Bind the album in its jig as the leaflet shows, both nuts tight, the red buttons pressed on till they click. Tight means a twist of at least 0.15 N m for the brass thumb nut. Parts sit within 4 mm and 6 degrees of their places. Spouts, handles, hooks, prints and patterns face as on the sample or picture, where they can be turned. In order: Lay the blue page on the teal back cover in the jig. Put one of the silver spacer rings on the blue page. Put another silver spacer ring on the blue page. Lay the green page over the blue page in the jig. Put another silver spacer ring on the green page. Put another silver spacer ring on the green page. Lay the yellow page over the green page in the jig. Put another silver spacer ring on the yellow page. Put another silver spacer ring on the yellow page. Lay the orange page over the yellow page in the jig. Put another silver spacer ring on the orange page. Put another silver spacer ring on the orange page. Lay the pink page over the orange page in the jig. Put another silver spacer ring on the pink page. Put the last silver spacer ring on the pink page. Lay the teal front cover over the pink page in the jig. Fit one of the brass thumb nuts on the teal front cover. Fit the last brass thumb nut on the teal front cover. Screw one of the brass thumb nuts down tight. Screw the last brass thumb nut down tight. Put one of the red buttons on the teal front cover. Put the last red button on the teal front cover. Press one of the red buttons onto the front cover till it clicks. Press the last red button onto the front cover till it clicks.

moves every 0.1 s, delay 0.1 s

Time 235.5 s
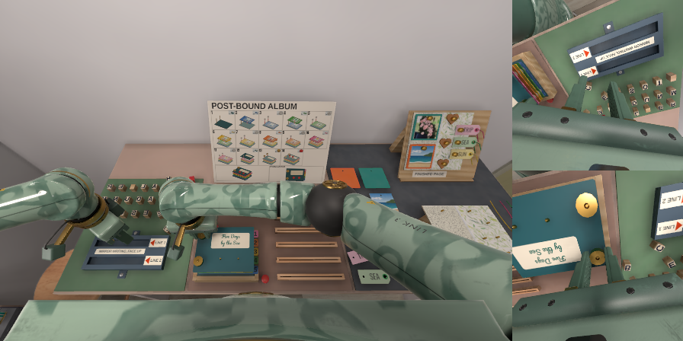C554 R462652303500600500400500508022e532586291 L415639300500600500417500555035e364559254 E500554

R500499499499555500500
R500499499500555500500
R500499499500555500500
R500499499499555500500
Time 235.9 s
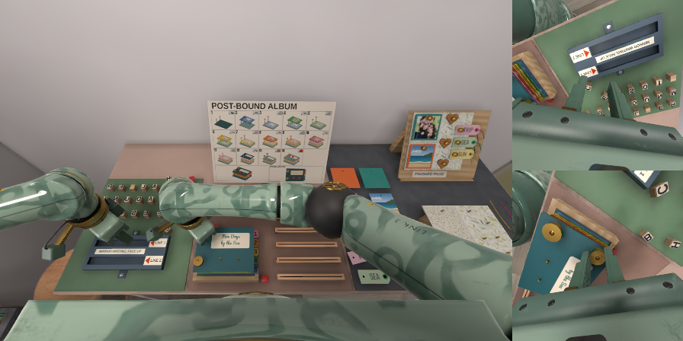C554 R462652303500600500438500579022e532587290 L415639300500600500417500555035e364559254 E500554

R500499499499555500500
R500499499499555500500
R500499499499555500500
R500499499499555500500
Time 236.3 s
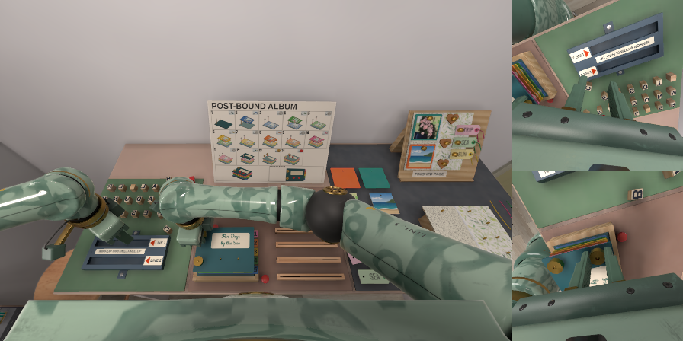C554 R462652303500600500516500599022e532589289 L415639300500600500417500555035e364559254 E500554

R500499499499555500500
R500499499499555500500
R500499499499556500500
R500499499499556500500e499502498
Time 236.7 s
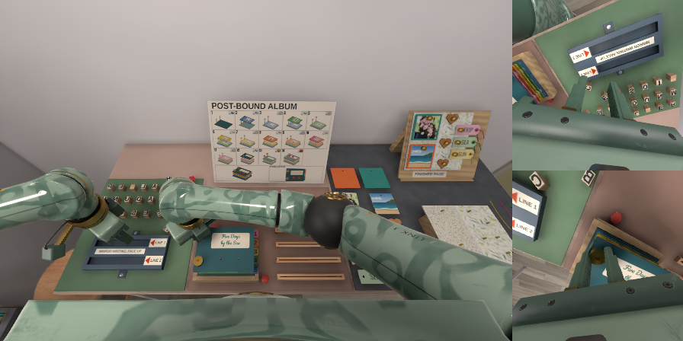C554 R462652303500600500584500555022e532590287 L415639300500600500417500555035e364559254 E500554

R500499500500555500500
R500499500500555500500
R500499500500554500500
R500499499500547500500
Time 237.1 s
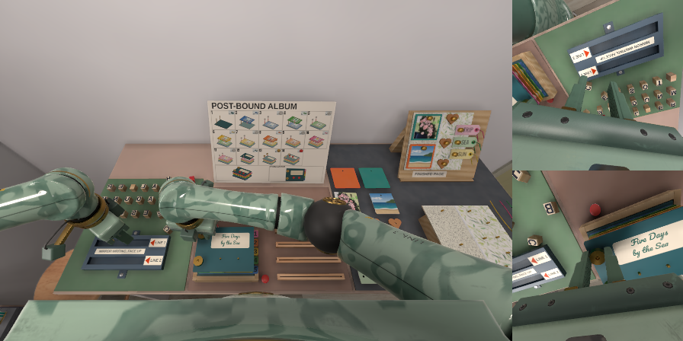C554 R462652304500600500597500475022e532592286 L415639300500600500417500555035e364559254 E500554

R500499499500537500500
R500499499500522500500
R500499499500509500500
hold
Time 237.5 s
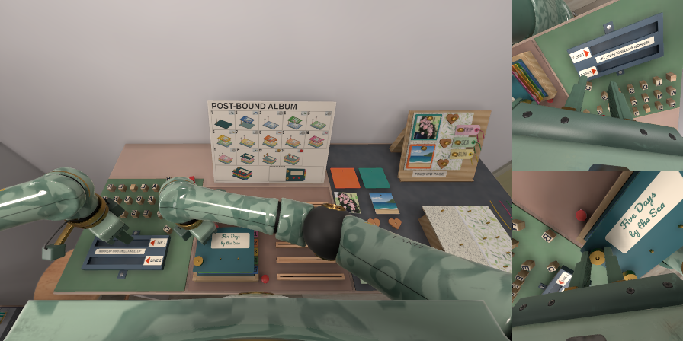C554 R462652303500600500575500434022e531594283 L415639300500600500417500555035e364559254 E500554

hold
R500499500500499500511
R500499500500496500500
R500499500500483500500
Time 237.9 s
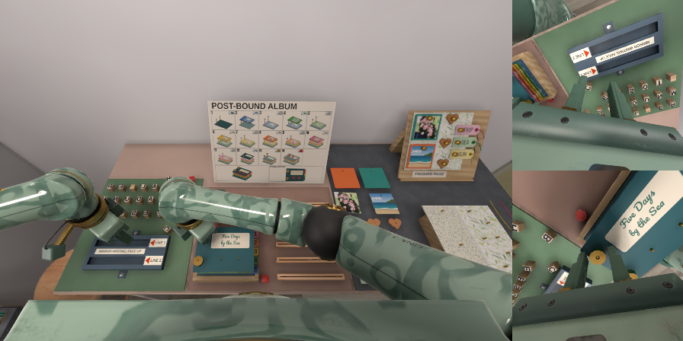C554 R462652303500600500576500435033e531594283 L415639300500600500417500555035e364559254 E500554

R500499500500467500500
R501500500500455500500
R501500499500448500500
R500500500500446500500
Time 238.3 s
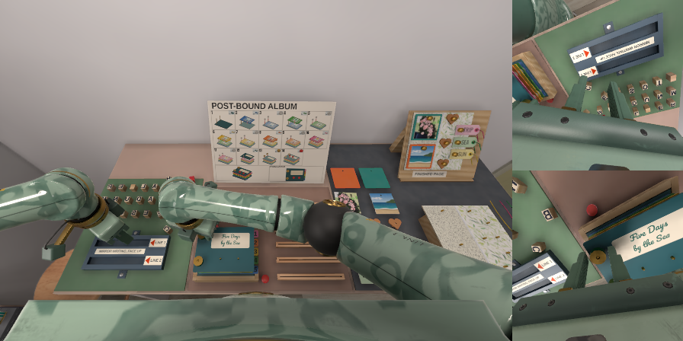C554 R462652303500600500598500482033e531593285 L415639300500600500417500555035e364559254 E500554

R500500500500445500500
R500500499500445500500
R501499500500445500500
R501499500500445500500
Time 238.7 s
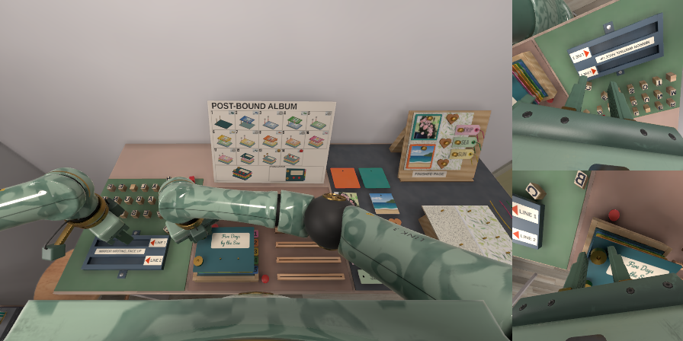C554 R462652303500600500573500568033e532590287 L415639300500600500417500555035e364559254 E500554

R500500500500445500500
R500500500500445500500
R500499499500445500500
R501500499500445500500
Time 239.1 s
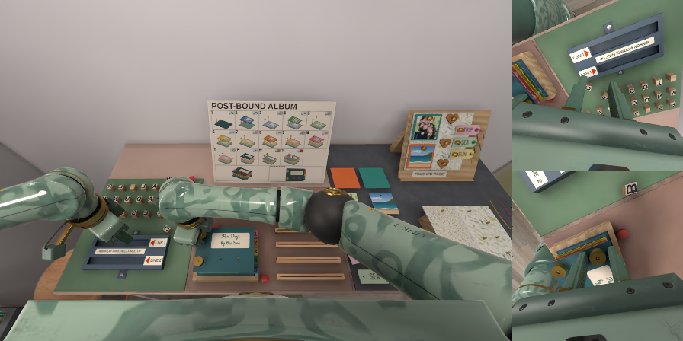C554 R462652304500600500509500600033e532589289 L415639300500600500417500555035e364559254 E500554

R501500500500445500500
R500499500500445500500
R500499500500445500500
R500500500500445500500
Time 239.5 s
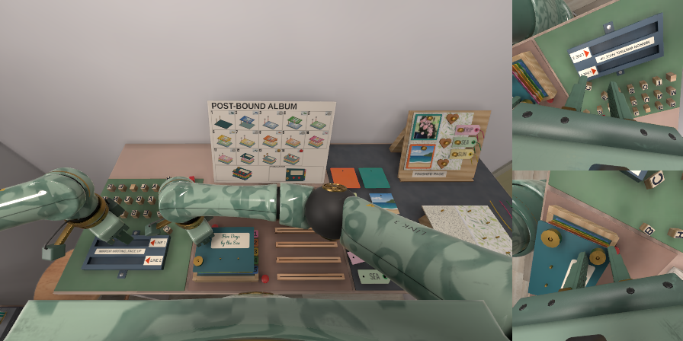C554 R462652303500600500433500574033e532587290 L415639300500600500417500555035e364559254 E500554

R500500500500446500500
R500499500500453501500
R500499500500462501467
R501500499500477500500
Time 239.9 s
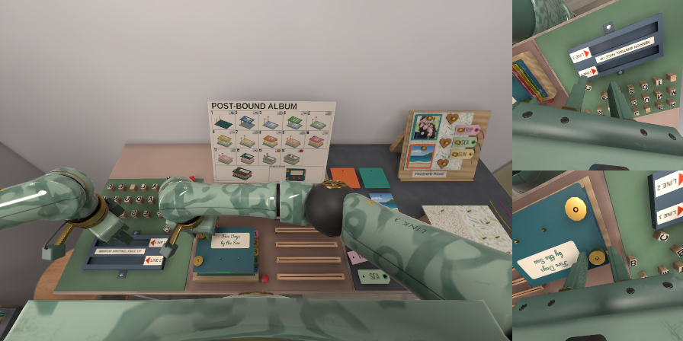C554 R462652304500600500400500509033e532586291 L415639300500600500417500555035e364559254 E500554

R500500499500493500500
R500500500500510500500
R500500500500525500500
R500500500500540500500
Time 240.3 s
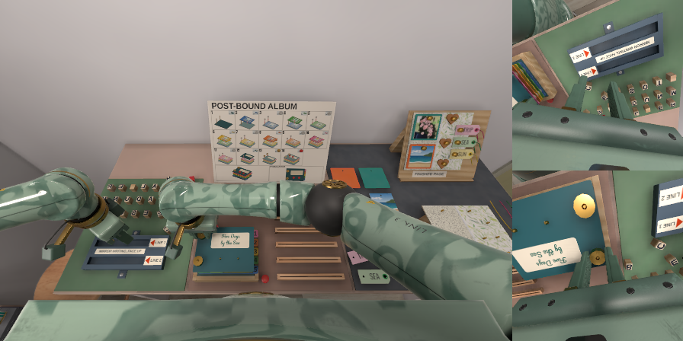C554 R462652304500600500401500513022e532586291 L415639300500600500417500555035e364559254 E500554

R500500499500550499500
R500500499500554499500e499500500
R500499499500555500500
R500499499500556500500
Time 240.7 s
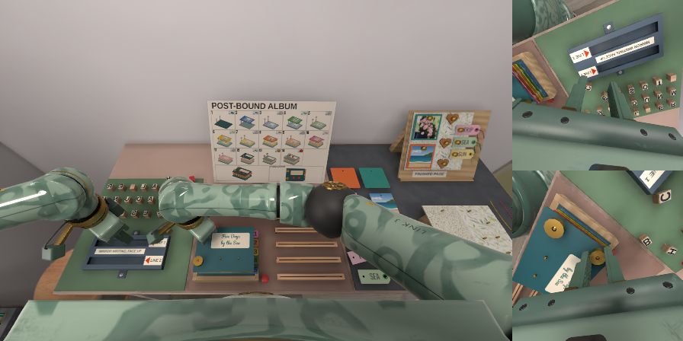C554 R462652303500600500431500572022e532587291 L415639300500600500417500556035e364559254 E500554

R500499500500556500500
R500499499500555500500
R500499499500555500500
R500499499500555500500
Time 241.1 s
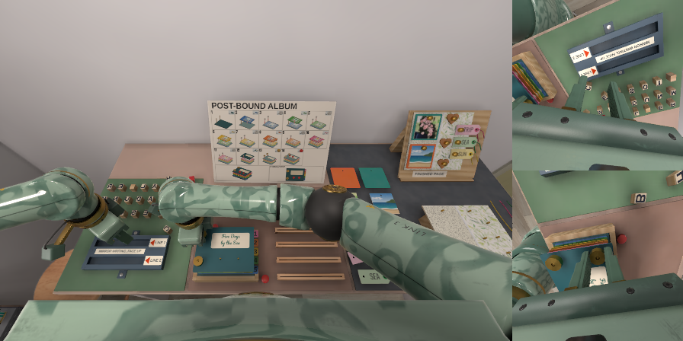C554 R462652303500600500507500600022e532588290 L415638300500600500417500555035e364559254 E500554

R500499499500555500500
R500499499500555500500
R500499500500555500500
R500499500499555500500
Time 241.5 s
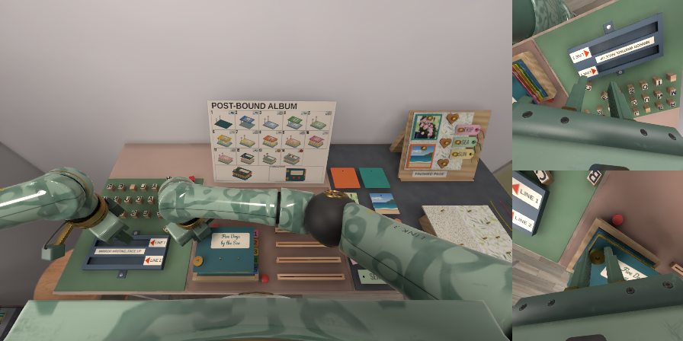C554 R462652303500600500578500562022e532590288 L415638300500600500417500555035e364559254 E500554

R500499499500556500500
R500499499500556500500
R500499499500554500500e499503497
R499499499500548500500
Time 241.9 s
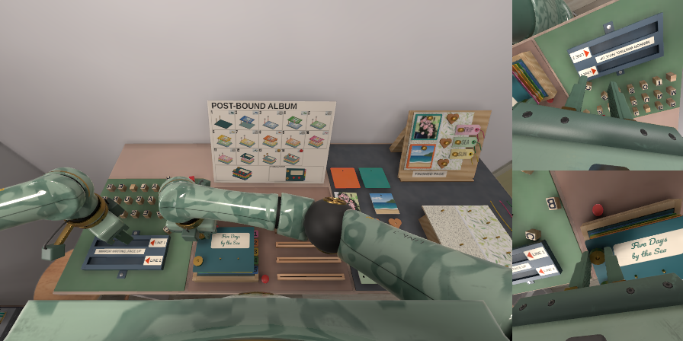C554 R462652303500600500599500484022e532592286 L415638300500600500417500555035e364559254 E500554

R499499499500540500500
R499499499500525500500
R499499499500511500500
hold
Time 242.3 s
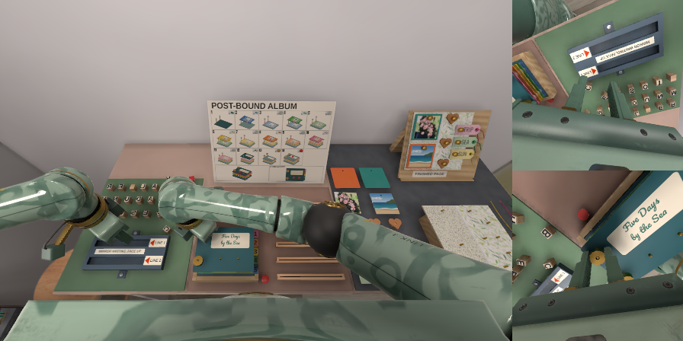C554 R462652304501600500581500441022e531593284 L415638300500600500417500555035e364559254 E500554

hold
R499499499500502501512
hold
hold
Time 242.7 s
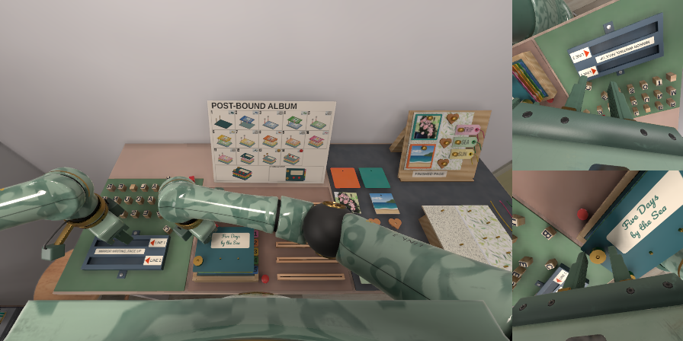C554 R461652303500600500579500439034e531593284 L415638300500600500417500555035e364559254 E500554

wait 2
R501497500
R501491500
R501477500500499500500
R502465500500498500500
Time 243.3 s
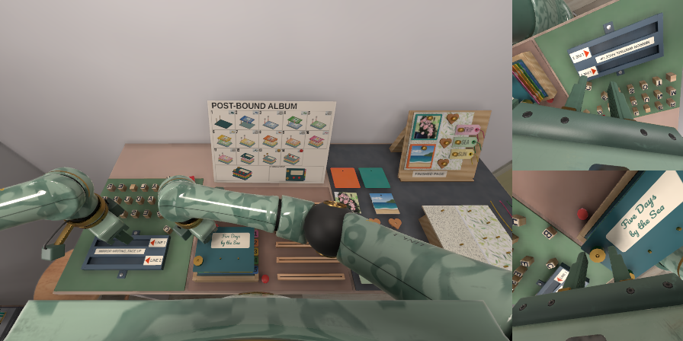C554 R462649303500600500579500439034e532592286 L415638300500600500417500555035e364559254 E500554

R504465500500495500500
R506472500500492499500
R508483500500488500500
R511494499501484500500
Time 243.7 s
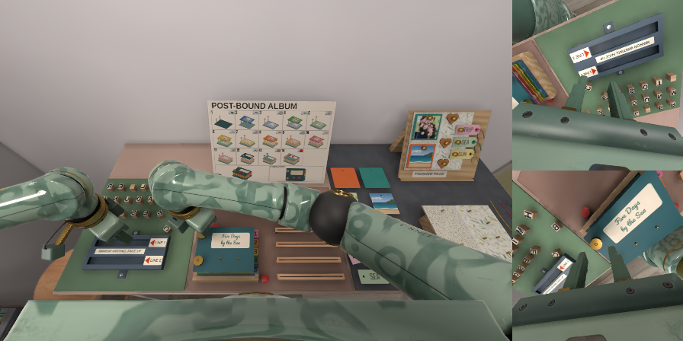C554 R463637303500600500583501445034e534589289 L415638300500600500417500555035e364559254 E500554

R513501499501482500500
R513504499501482500500
R513505499501482500500
R514505499501481500500
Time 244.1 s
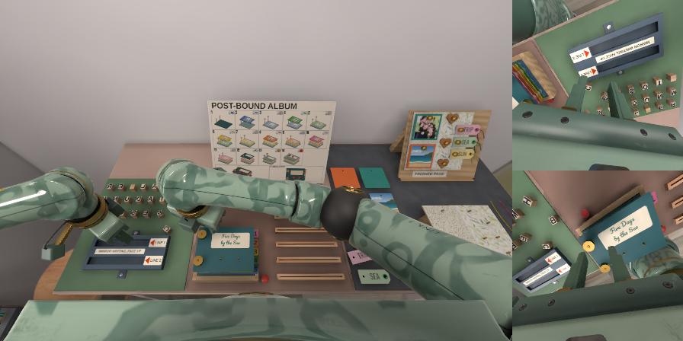C554 R469636303499600502596502471034e541591290 L415638300500600500417500555035e364559254 E500554

R514504499501481501500
R514505499500481501500
R513505499500482500500
R513505499501482500500 L501500500
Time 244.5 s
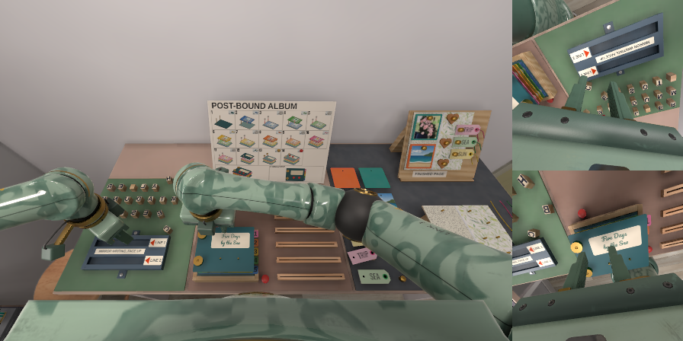C554 R474638303497600503600503496034e547593290 L415638300500600500417500555035e364559254 E500554

R513504499501481500500 L506500502500498500500
R514505499501481500500 L514501505499496500500
R514505498501482501500 L530503511499493501500
R513504497501482501500 L543505516499490501500
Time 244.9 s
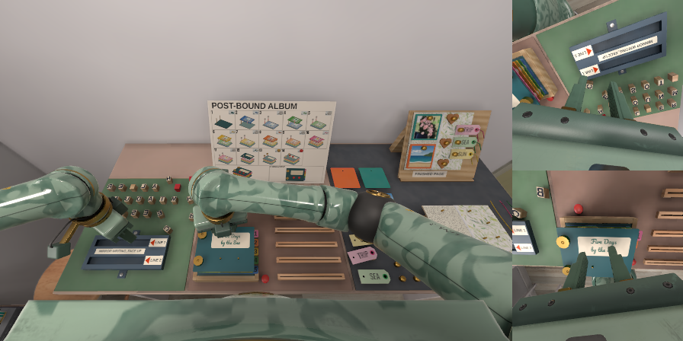C554 R480640302496600503597503525034e553594290 L418639301500600499415501553035e365561257 E500554

R513504495501481500500 L549506519498489501500
R513505492501481500500 L551506519498489501500
R513505489501482501500e516507493 L551505519498488501500
R514505487501482501500e516507492 L551506518498488501500
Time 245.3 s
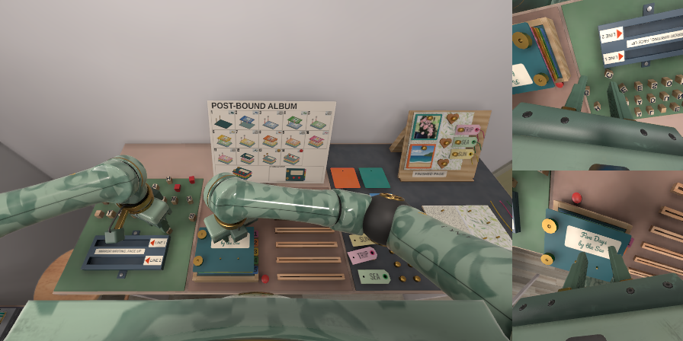C554 R485642300494600504586503551034e560595289 L438641308499600496408501539035e378575272 E500554

R514504486501481500500e515504494 L549508517499488501500
R514504486501481500500 L545512516499488500500
R513505486501482500500 L536520513499488500500
R513505486500482500500 L526528509499488500500
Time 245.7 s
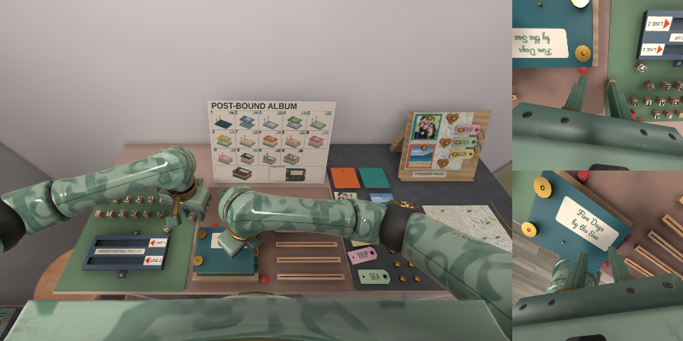C554 R491644294492600503568503573034e567598286 L459645315499600493402500521035e396584286 E500554

R513504485500481500500 L515536504499489500500
R513504485501481501500 L505539501499490500500
R513505485501482501500 L500531500499493500500
R513505486501482500500 L499518500500496500500
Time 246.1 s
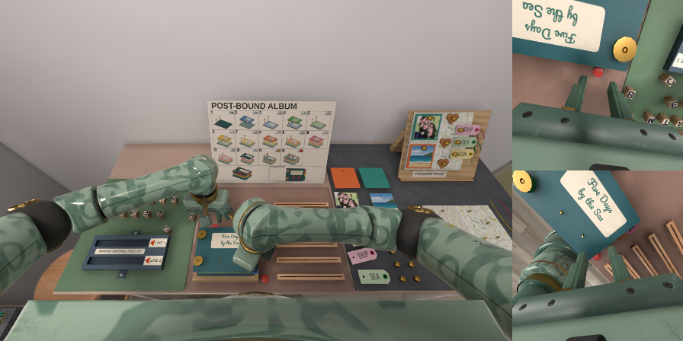C554 R497646288491600502545502589034e574598283 L467660318500599490400500505035e406591286 E500554

R513505486501481500500 L499507500
R513506486501482500500 L499502499
R512511488501484500500
R510518489500486500500
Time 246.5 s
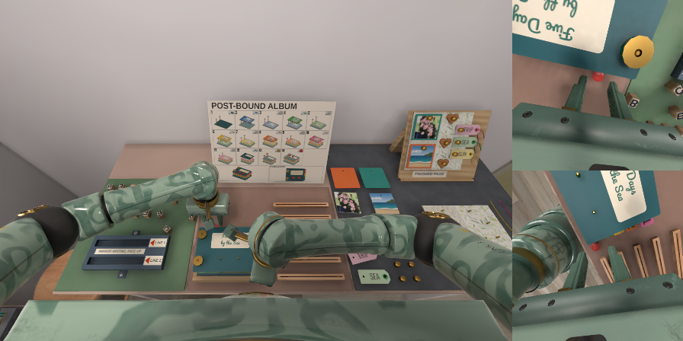C554 R502649281490599501518500598034e580599280 L467665318500599489400500501035e408593285 E500554

R507526492500491501500
R504531495500494501500
R502527498500497500500
R501519499
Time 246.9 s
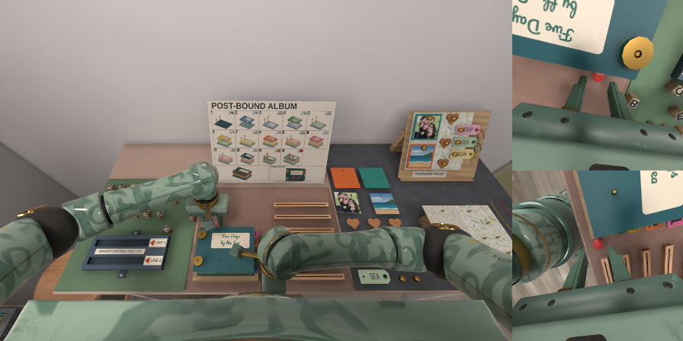C554 R506661278489599500502500600034e583602275 L467665318500599490400500501035e407593285 E500554

R500509500
hold
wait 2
R500500499
R500503499 L500502500
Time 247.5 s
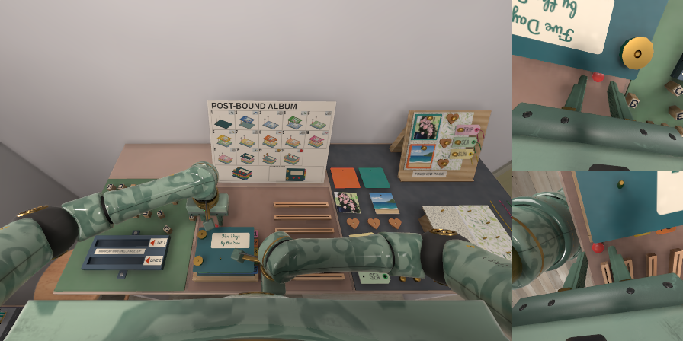C554 R506665278490599500502500600034e583602274 L467665318500599490400500501035e407593285 E500554

R500507499 L499507500
R500512500 L499513500
R500517500 L499517501
R500517500 L499516501
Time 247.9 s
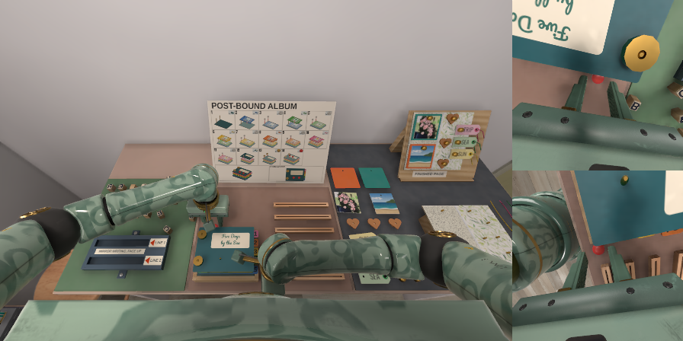C554 R506668278490599500502500600034e583603273 L467668318500599489400500501035e408594284 E500554

R500512500 L500512500
R500507500 L500507499
hold
L500500500
